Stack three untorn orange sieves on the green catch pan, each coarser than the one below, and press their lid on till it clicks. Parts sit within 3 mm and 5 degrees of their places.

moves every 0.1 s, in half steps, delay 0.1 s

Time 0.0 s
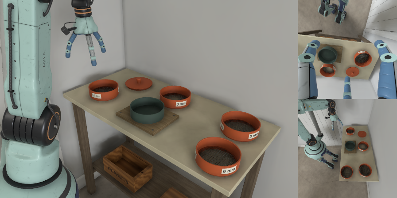C530 R442587488499600501458499591142t500418647i571541647m429541647e436510401

hold
B502501505
B506504517
B513508533
B518511549
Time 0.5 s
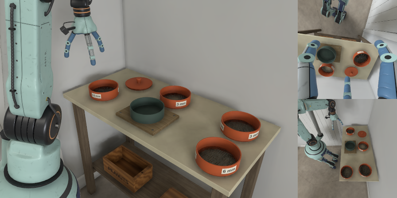C530 R440587489499600501455499589142t500418647i571541647m429541647e437510402

B522514559
B525516567
B526516569
B524515567
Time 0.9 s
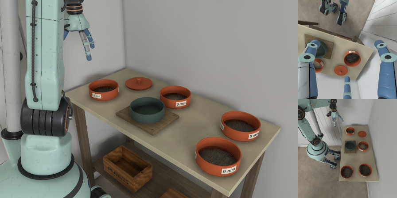C530 R430587500499600501440499580142t500418647i571541647m429541647e442510413

B521514559
B517511547
B512508533
B506503516
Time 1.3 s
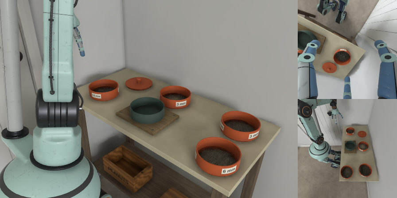C530 R419587508499600500427499569142t500418647i571541647m429541647e446510425

hold
hold
hold
hold
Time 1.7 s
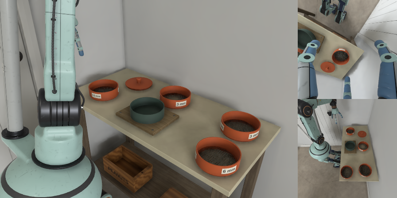C530 R418587508499600500426499568142t500418647i571541647m429541647e446510427

hold
Rt500497499i503502499m497502499
Rt500489494i510506494m490506494
Rt500480487i518510488m482510488
Rt500477483i521512484m479512484
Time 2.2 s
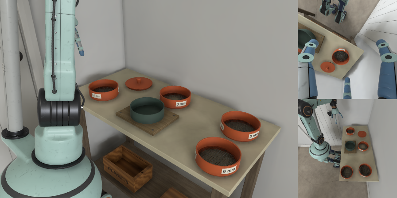C530 R418587509499600500426499568142t500412644i576544644m424544644e446510427

Rt500482485i517510486m483510486
hold
hold
hold
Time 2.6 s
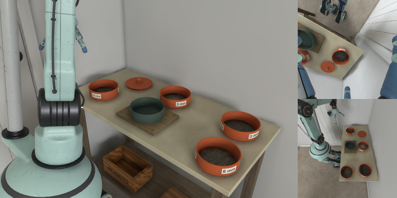C530 R418587509499600500426499568142t500391627i595555629m405555629e446510427

R508516512t500502501i498499501m502499501
R515536526t500512510i489493508m511493508
R523556541
R528568550t500512509i489494508m511494508
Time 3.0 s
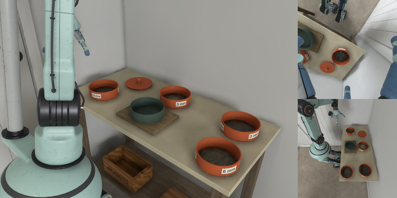C530 R420592512499600500426499568142t500397632i590552633m410552633e445510429

R532574554t500503501i496498502m504498502
R534576556t500511506i485492508m515492508
R534576556t500502501i494497503m506497503
R534576556t500511505i483490508m517490508
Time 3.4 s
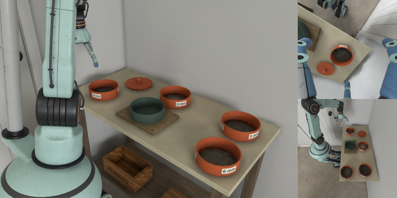C530 R427609524499600500426499568142t500408639i578545640m422545640e443513443

R532576557501500499500t500497499i506503498m494503498
R532576557t500505503i495497503m505497503
R532578557t500494498i510506495m490506495
R532578554501500499500
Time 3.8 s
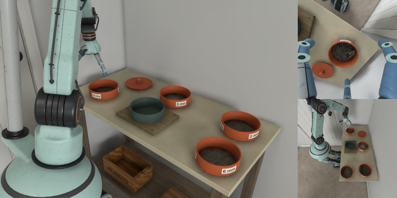C530 R434625536499600499426500568142t500411641i575543643m425543643e442519459

R531576553
R527574548
R521562535
R511544522
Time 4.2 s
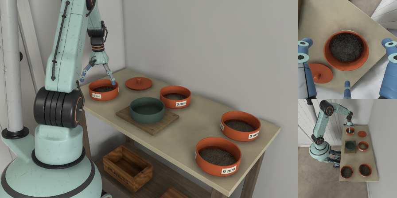C530 R441642546500600499426500568142t500406639i581547639m419547639e444528474

R505522509
R503508503
hold
hold
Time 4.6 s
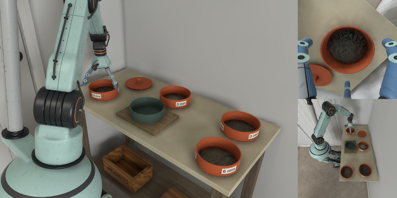C530 R442646548500600500426500568142t500406639i581547639m419547639e444532478

R500518497
R500534494t500503502i497498502m503498502
R500538497t500508504i493496504m507496504
R500532500t500503502i498498502m502498502
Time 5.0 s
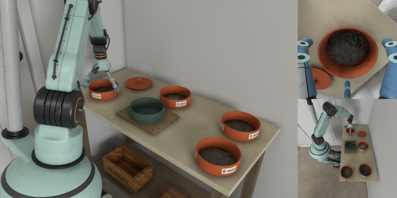C530 R442651548500600500426500568142t500407640i580547640m420547640e445533479

R500520500t500508503i491495504m509495504
Rt500498500i502501500m498501500
Rt500505502i492496504m508496504
Rt500511504i484491506m515491506
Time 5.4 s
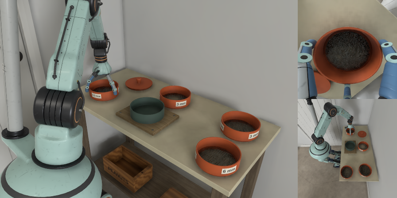C530 R442654548500600500426500568142t500412643i576544643m424544643e445535481

Rt500524507i469482508m531482508
Rt500525506i466480507m534481507
Rt500525506i466481507m535481507
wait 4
R501480499
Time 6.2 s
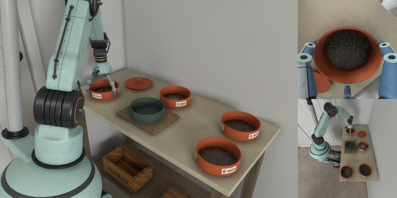C530 R442654548500600500426500568142t500418645i571541645m429541645e445535481

R506456492
R521436479500500500500
R538430464
R552442451
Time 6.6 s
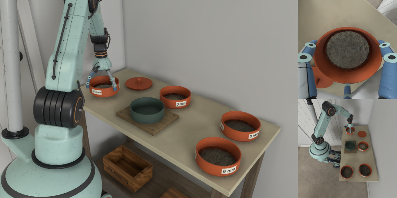C530 R444646546500600500426500568142t500418645i571541645m429541645e445530476

R564456440
R571472432
R574482429
R572490431
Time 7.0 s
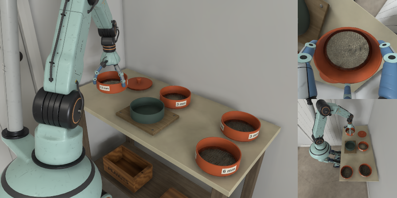C530 R457636533500600501426500568142t500418645i571541645m429541645e449522463

R573492432
R573494432
R574494429t500523505i465480506m534479506
R572494431
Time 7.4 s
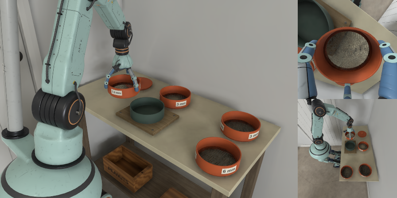C530 R473634518500600501426499568142t500418645i571541645m429541645e452518452

R574496429
R571500432
R567504437
R551510452497500500500
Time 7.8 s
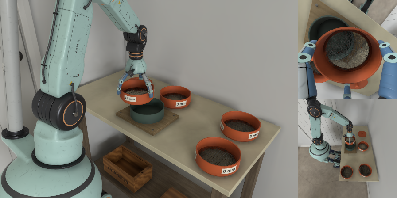C530 R489633503500600501426499568142t500418645i571541645m429541645e454515445

R536516468
R516512485
hold
hold
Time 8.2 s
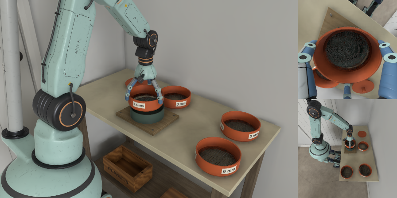C530 R497636495500600500426500568142t500418645i571541645m429541645e456516444

R500498500
R503500500
R506506500
R508512500
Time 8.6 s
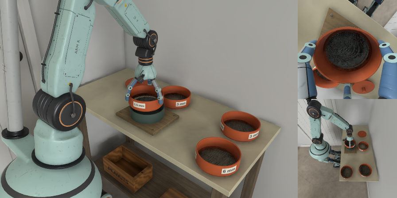C530 R498636495500600500426500568142t500418645i571541645m429541645e456516444

R507516499
R504518499
R501518499
R500516500
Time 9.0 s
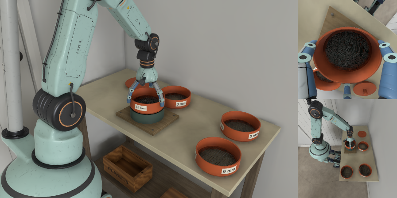C530 R499639495500600500426500568142t500418645i571541645m429541645e458517446

R500510500
hold
hold
R500504500t500512504i483490506m517490506
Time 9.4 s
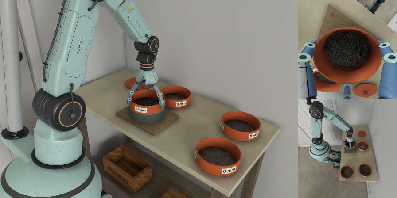C530 R499641495501600500426501568142t500417645i571541645m429541645e459517447

Rt500499500i500500501m500500501
Rt500498500i502501500m498501500
Rt500496499i503502500m497502500
Rt500492496i507504496m493504496
Rt500490494i508505495m492505495
Rt500494496i507504495m493504495
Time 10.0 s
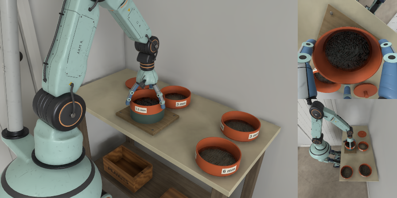C530 R499642495500600500426500568142t500410642i577545643m423544643e459517447

Rt500499499i502501498m498502498
Rt500502501i499499500m501500500
Rm502499501
Rt500501501i499499501
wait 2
R500474500t500498499i502501499m499501499
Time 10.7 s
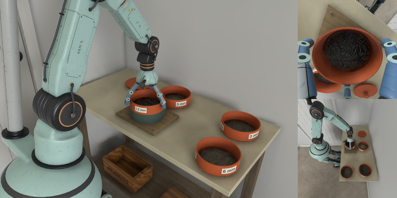C530 R499642495500600500426500568142t500408640i580546640m420547640e459518448

R503446500
R514424495
R532416491t500499499
R563444481
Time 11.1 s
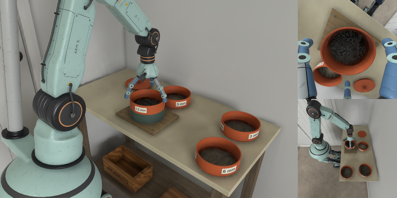C530 R500631495500600500426500568142t500406640i582547640m419547639e455515443

R592478474
R608498471
R611502471
R608502471
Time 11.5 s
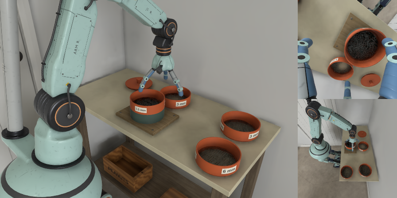C530 R518624490500600500426500568142t500406639i582547639m419547639e460516443

R607502469
R607502469
R608500471
R608500471
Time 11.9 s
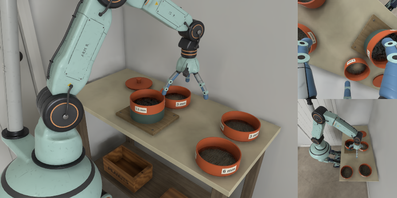C530 R541624483500600500426500568142t500405639i582547639m419547639e473523446

R608502471
R608502471
R607502469501500499500
R607500469
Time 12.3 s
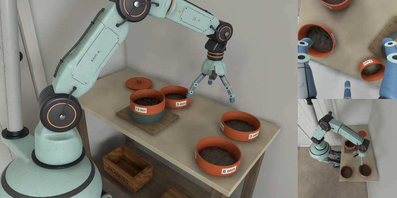C530 R565624477500600500426500568142t500405639i582547639m419547639e488533447

R607502469
R602516473
R591534476
R559566485
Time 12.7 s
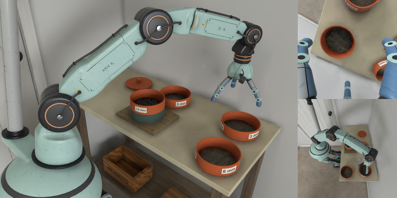C530 R588625470499600500426499567142t500405639i582547639m419547639e505551446

R523590496
R501584501
R499560501
R500532500
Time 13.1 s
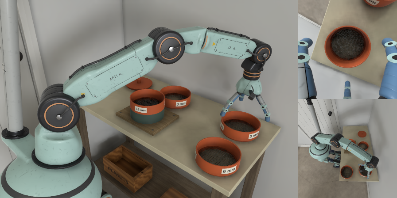C530 R596641468500600500426500567142t500405639i582547639m419547639e513563445

R500510500
hold
R499500501
R499504501
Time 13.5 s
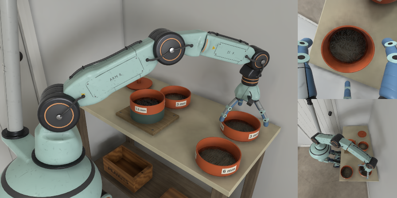C530 R596645468500600500426500567142t500405639i582547639m419547639e513564446

R497520500
R496536498i498499501m501499500
R499540499t500506503i490495505m508495504
R499536499t500504503i497499502m502498502
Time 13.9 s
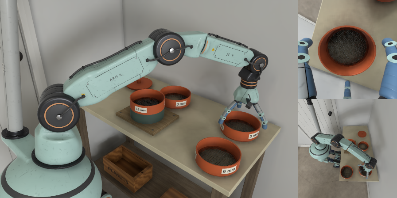C530 R595649468500600500426500567142t500405639i582547639m419547639e513564446

R500522500t500508504i488493506m510494506
Rt500516506i477487508m521488508
Rt500499499i503501498m498501499
Rt500496498i496498502m505497502
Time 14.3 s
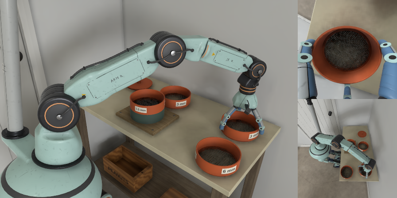C530 R595654468500600500426500568142t500414643i571541645m428542645e514566446

Rt500506503i483490506m518490506
Rt500519506i465480507m536480507
Rt500528507i456475504m544475504
Rt500527507
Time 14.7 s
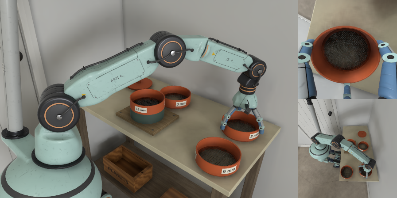C530 R595654468500600500426500567142t500413643i569539646m430539646e514566446

Rm543477504
hold
hold
R496478501
R489452502
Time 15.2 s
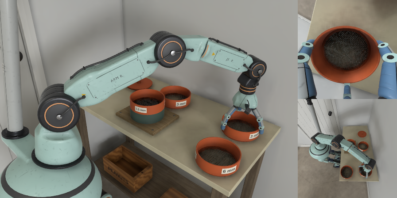C530 R595654468500600500426500567142t500413643i569539646m431539646e514566446

R470428508
R447420515
R428426521
R412438525499500501500
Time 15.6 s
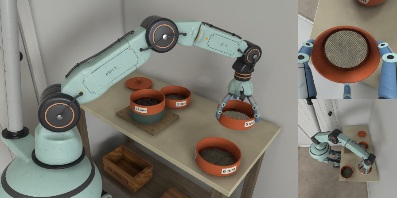C530 R587639470501600501426500568142t500413643i569539646m431539646e507554446

R404454527
R398466529
R396470531
R398472529
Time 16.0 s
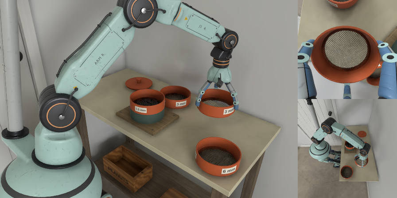C530 R566630476501600500426501568142t500413643i569539646m431539646e491536448

R398474529
R398474529
R398474529
R398474529
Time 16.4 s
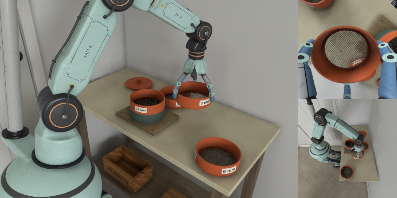C530 R543624483501600500426501568142t500413643i569539646m431539646e475524446

R398474529
R398476529
R396478531
R396484531
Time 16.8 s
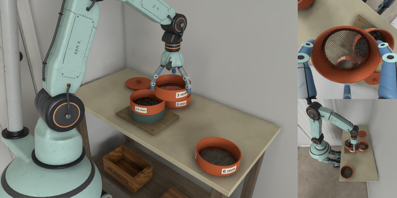C530 R521619489501600500426501568142t500413643i569539646m431539646e461516442

R401502530
R408520529
R439536519
R468542509
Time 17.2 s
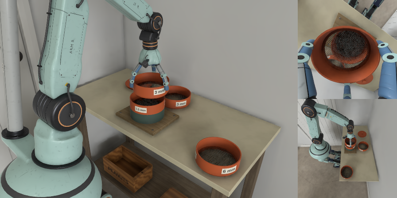C530 R500620495501600500426501568142t500413643i569539646m431539646e451513438

R490526504
R499508501500500500500
hold
hold
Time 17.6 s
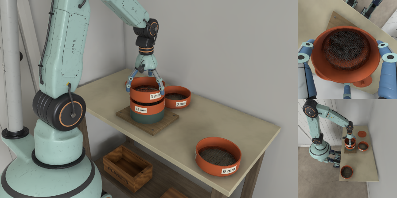C530 R498625496500600500426501568142t500413643i569539646m431539646e452513440

R500506500501500501500
R500514500
R500516500
R500516500
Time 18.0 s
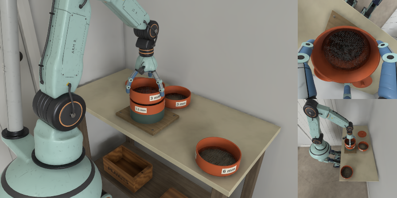C530 R498627496500600500426500568142t500413643i569539646m431539646e453514440

R500516500
R500514500
R500508500
hold
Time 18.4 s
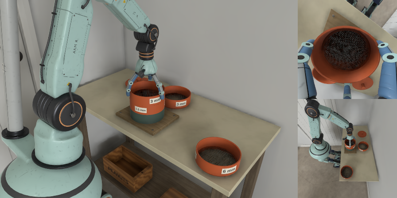C530 R498630496500600500426500568142t500413643i569539646m431539646e454514442

R500502500
hold
Rt500518506i468482505m532482505
Rt500506503i489494504m511494504
Rt500499500i501500500m499501500
Rt500497500i502502500m497502500
R500502500t500496499i504502500m496502500
Rt500492495i510506494m490506494
Rt500495496i510506494m491506494
Rt500499498i507505494
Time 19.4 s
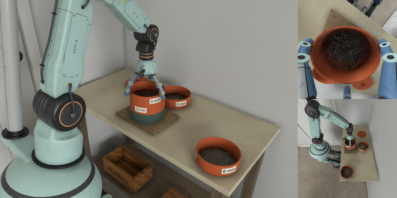C530 R498631496500600500426500568142t500405639i577544643m423544643e454515442

Rt500503502i502502499m499502499
Ri499499501m501500501
Rt500503502i498499501m502499501
hold
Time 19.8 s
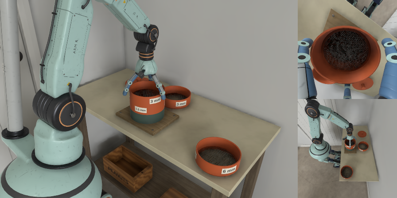C530 R498631496500600500426500568142t500407640i581546640m419547640e454515442

hold
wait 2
R503476497t500498498i502501498m498501498
R509452489
R524442470
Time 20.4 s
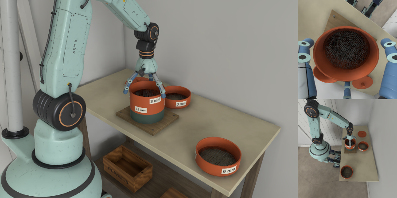C530 R498627495500600500426500568142t500407640i580546640m420546640e454514441

R541446450t500499500
R556464434
R567486425500500500500
R568506423
